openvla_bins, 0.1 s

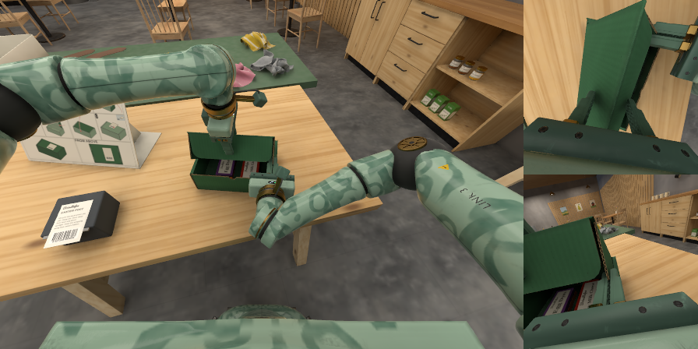R 32 -36 548, 8 -68 73, 100 7 -4, 2. L -84 -92 515, 2 41 91, -7 91 -41, 55. Base. Head 0 53. Camera 528, 0 -60 -80

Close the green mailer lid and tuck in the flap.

128 128 128 128 128 128 0 128 128 128 128 129 128 127 128 128 128 128 128
